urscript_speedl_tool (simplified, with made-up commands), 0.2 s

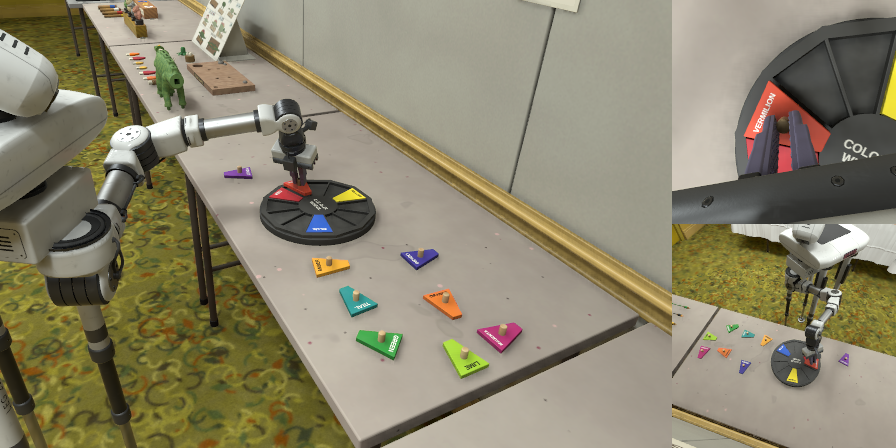R -74 657 1283, 11 93 34, 94 1 -33, 12. Base. Camera 715, 2 53 85, 100 -4 0

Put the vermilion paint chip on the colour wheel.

speedl(in_tool([-0.009, 0.000, 0.023, 0.00, 0.00, 0.00]), a=5)
rq_move(255)
set_base([0.000, 0.000, 0.00])
